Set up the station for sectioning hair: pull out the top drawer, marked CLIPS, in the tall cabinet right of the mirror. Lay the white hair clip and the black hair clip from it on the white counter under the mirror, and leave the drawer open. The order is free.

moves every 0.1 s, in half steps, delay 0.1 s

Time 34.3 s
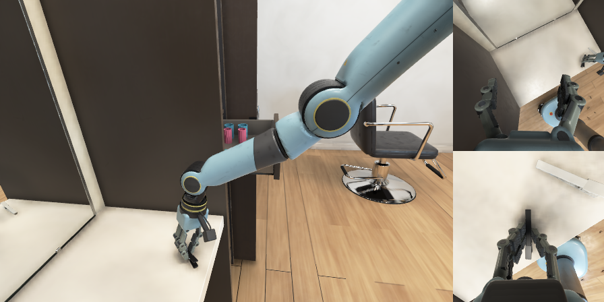C525 R465624371479598497580519556009e542525360 L424527261463585537565495576104e513518230

hold
hold
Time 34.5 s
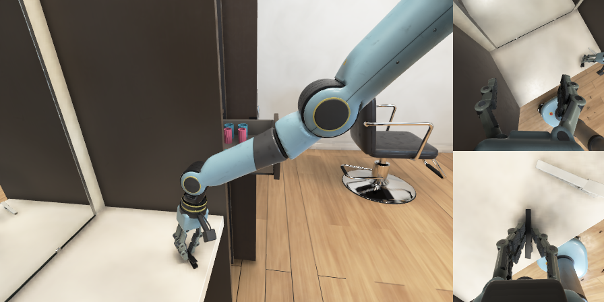C525 R465624371479598497580519556018e542524360 L424527261463585537565495576104e513518230

hold
hold
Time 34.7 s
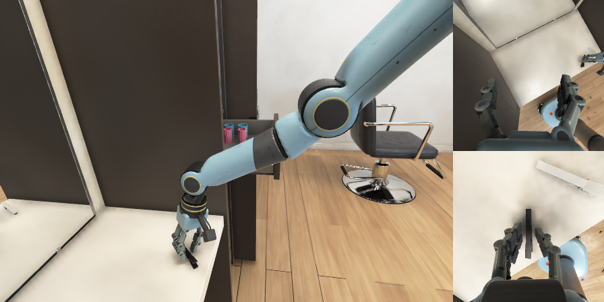C525 R465624371479598497580519556026e542524360 L424527261463585537565495576104e513518230

R502488501
R502468501
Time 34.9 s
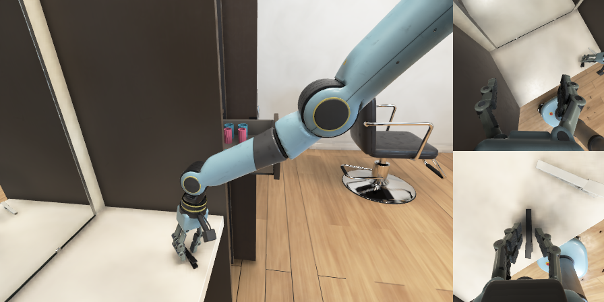C525 R465624371479598497580519556026e542524360 L424527261463585537565495576104e513518230

R502448501501500507507
R505436498504500518500
